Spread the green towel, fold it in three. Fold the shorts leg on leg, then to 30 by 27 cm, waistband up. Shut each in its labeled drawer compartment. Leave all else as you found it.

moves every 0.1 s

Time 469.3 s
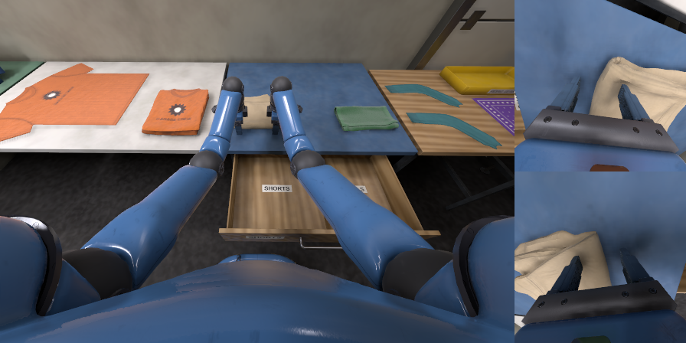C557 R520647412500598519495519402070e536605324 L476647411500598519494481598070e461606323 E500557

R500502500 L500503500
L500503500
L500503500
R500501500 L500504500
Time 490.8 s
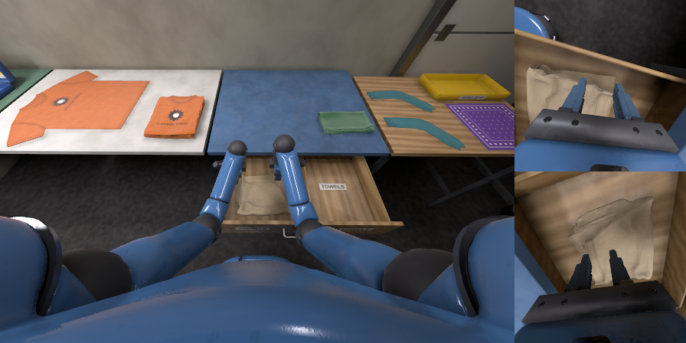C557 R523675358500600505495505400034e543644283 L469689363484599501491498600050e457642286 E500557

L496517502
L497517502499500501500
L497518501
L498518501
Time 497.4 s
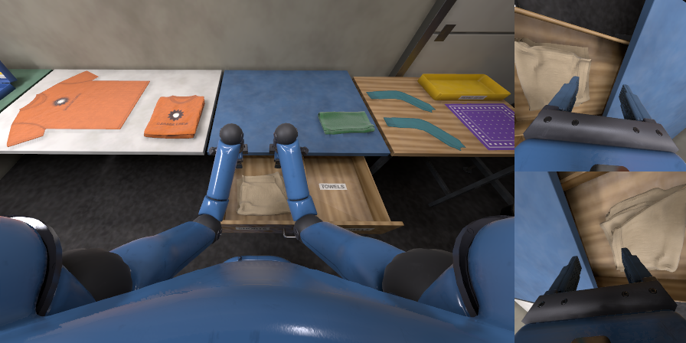C557 R522658371500595530495530405074e541642287 L477658371500595531494469595075e457642286 E500557

R499480531500500500500 L500479530499500500500
R500482536497500500500 L500482535497500500500
R500484540497500500500 L500484539497500500500
R500486543497500500500 L500486543497500500500
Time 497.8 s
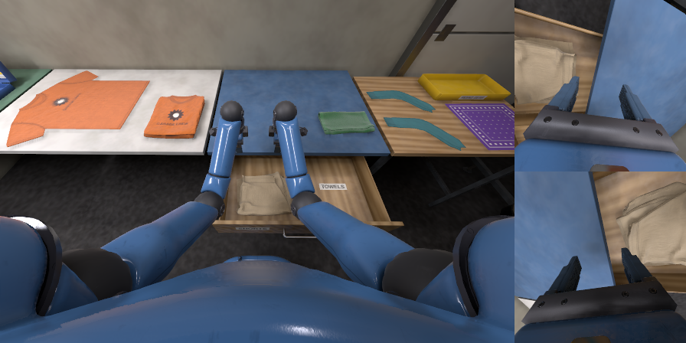C557 R522649389500596527495527404074e539631302 L477649388500596527494473596075e460631301 E500557

R499489543497500500500 L500489545498500500500
R500493537 L500493538498500500500
R500496527499500501500 L500497528
R500498514 L500498515500500500500
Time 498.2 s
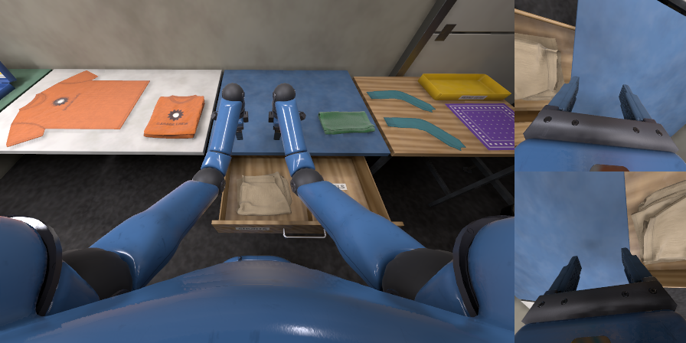C557 R521646404500597524495524403074e538617315 L477646404500597524494476597075e461617315 E500557

L500499504
hold
hold
hold
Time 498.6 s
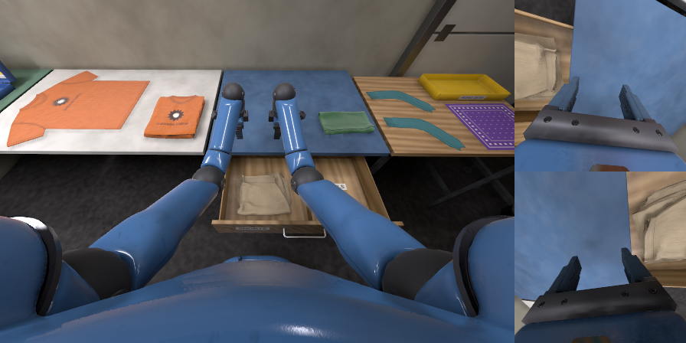C557 R521646404500597524495524403074e538617317 L477646404500597524494476597075e461616316 E500557

hold
R499500501
hold
hold
hold
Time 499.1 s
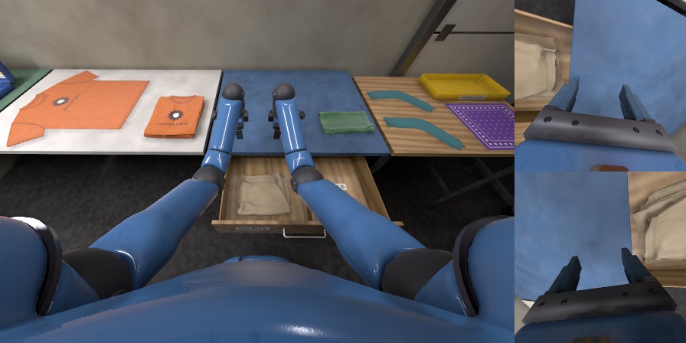C557 R521646404500597524495524403074e537616317 L477646404500597524494476597075e461616316 E500557

B500498500
B500493500
B500484500
B500475500
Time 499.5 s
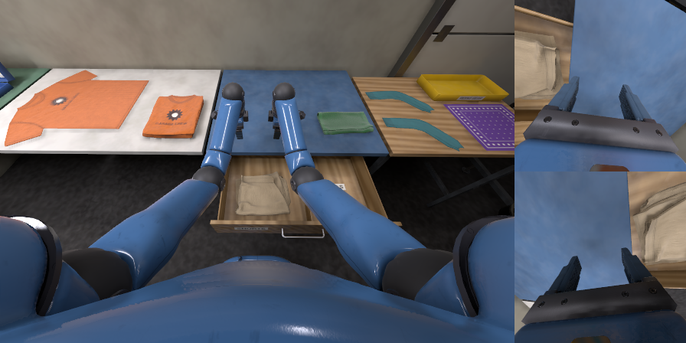C557 R522646404500597524495524403074e539616317 L478646404500597524494476597075e462616316 E500557

R504500500500500500500 B500468500
B501461500
R501500499 B501455500
B501449500
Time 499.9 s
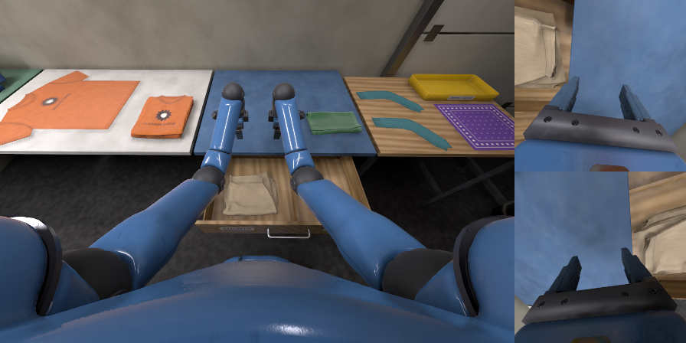C557 R521646404500597524495524403074e538616317 L477646404500597524494476597075e461616316 E500557

B500444500
B500440500
B500437500
B501435500
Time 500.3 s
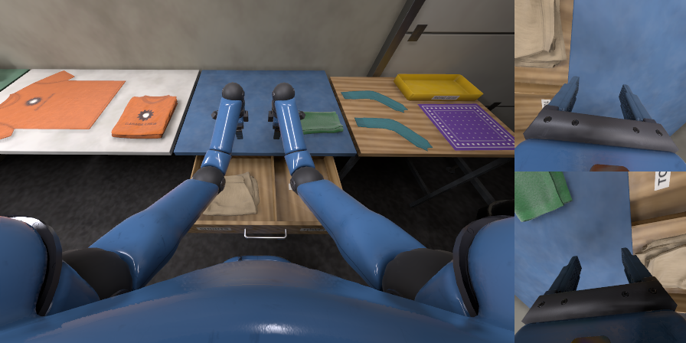C557 R521646404500597524495524403074e541616317 L477646404500597524494476597075e465616316 E500557

B501434500
R500500501 B501434500
B501435500
B501437500
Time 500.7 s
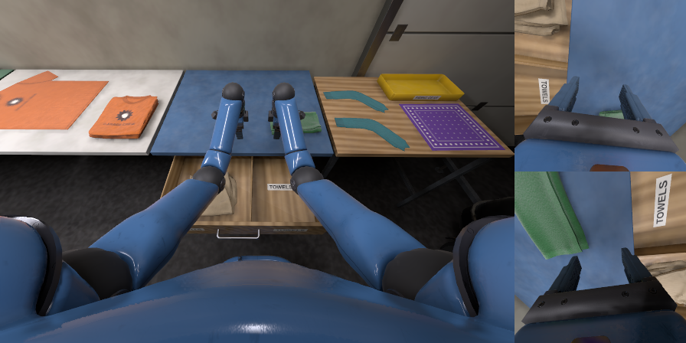C557 R521647404500597524495524403074e537616317 L477646404500597524494476597075e461616316 E500557

B500440500
B500444499
B500448500
B501454500
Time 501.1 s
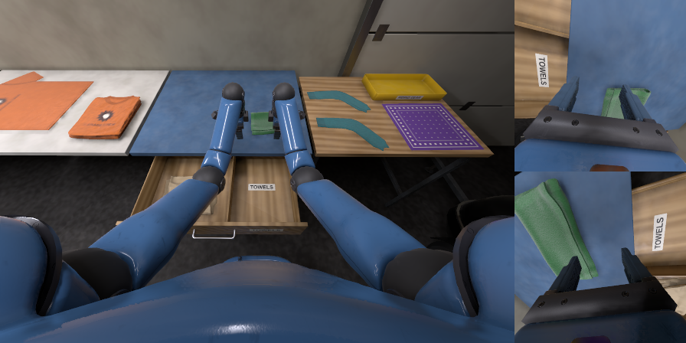C557 R521646404500597524495524403074e537616317 L477646404500597524494476597075e460616316 E500557

B501460500
B501467500
B500475500
B500483500
